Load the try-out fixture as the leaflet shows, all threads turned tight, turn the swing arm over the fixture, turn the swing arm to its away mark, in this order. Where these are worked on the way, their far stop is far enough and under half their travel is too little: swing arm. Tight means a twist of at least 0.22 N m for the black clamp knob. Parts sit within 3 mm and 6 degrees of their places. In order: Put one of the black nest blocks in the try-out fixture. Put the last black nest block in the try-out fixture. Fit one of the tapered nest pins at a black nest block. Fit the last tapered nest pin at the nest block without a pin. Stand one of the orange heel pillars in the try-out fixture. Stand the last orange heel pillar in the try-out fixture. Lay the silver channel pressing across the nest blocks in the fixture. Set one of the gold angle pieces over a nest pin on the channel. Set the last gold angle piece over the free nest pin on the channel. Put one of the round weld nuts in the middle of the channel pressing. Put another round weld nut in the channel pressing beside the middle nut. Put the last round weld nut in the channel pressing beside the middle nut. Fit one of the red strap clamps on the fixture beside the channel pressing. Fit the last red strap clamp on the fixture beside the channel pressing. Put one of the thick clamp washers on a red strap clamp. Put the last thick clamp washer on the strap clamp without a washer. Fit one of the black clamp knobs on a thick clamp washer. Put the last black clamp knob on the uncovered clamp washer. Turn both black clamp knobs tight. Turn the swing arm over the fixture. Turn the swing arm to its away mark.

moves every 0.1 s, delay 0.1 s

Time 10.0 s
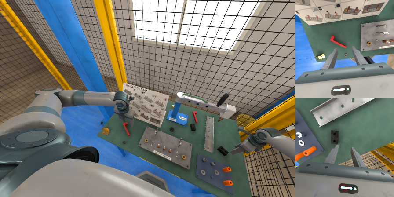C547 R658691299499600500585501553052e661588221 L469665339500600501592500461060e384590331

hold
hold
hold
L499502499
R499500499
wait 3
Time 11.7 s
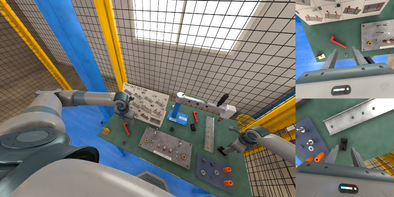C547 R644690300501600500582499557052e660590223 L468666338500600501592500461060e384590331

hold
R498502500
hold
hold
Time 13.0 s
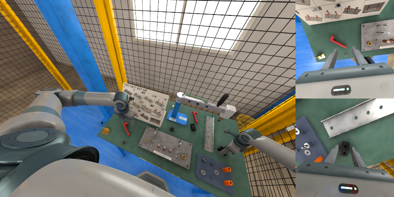C547 R642700300500600500582500558052e658595225 L468666338500600501592500461060e384590331

R500502499
hold
R500501499500500500460
R500501499500500500460
R500501500500500500460
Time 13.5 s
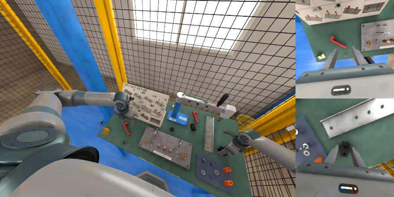C547 R643700300500600500582500558034e658595225 L468666338500600501592500461060e384590331

R499501500500500500490
R499501500500500500490
R499501500500500500490
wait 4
R499492499500501500500e503492500
R498482499501502500500
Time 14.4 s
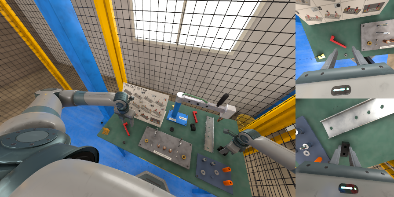C547 R642700300500600500582500558030e658595226 L468666338500600501592500461060e384590331

R494463500501506500500
R486448500500509500500
R472441501500512500500
R458442503500514500500
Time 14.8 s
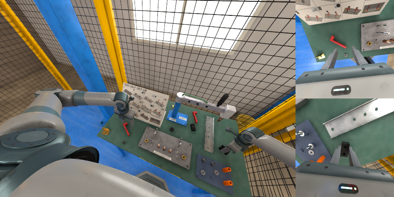C547 R640689300500600501585499552030e660589223 L468666338500600501592500461060e384590331

R445452504500514501500
R435462506500515501500e496499523
R429474506499514501500e491506533
R425482506499515500500e486512539
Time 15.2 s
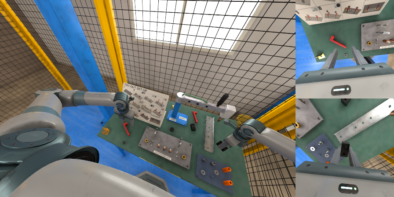C547 R623674302500600501592499538030e660588229 L468666338500600501592500461060e384590331

R424488506499514500500e482518542
R422492505500515500500e477522544
R422495505500515501500e473525546
R422496506500515501500e468526548
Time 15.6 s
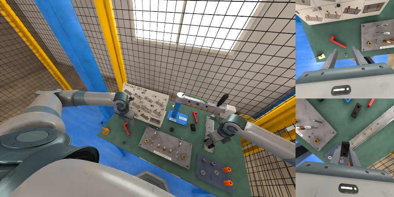C548 R600671304501600500597499523030e653595242 L468666338500600501592500461060e384590331

R423497506500514501500e464527549
R423496506500514500500e459526550
R423497506500514500500e454526550
R423496506500515500500e450526549
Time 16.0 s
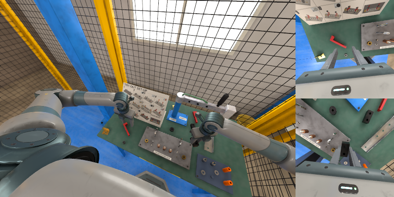C548 R576670307500600500600500507030e641603257 L468666338500600501592500461060e384590331

R422496506500515501500e446525547
R423497506501515501500e442524545
R423498506501514501500e442515546
R424502505501514501500e441508546
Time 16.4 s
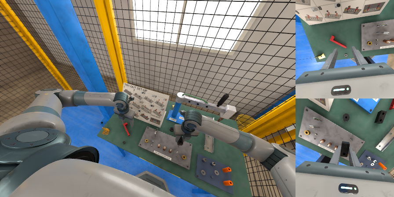C548 R552669309500600500600500491030e624611272 L469666338500600501592500461060e385590331

R424507505500514501500e438509541
R427514505500514500500e435515532
R433525504500514500500e437522520
R441534503501514501500e443525509
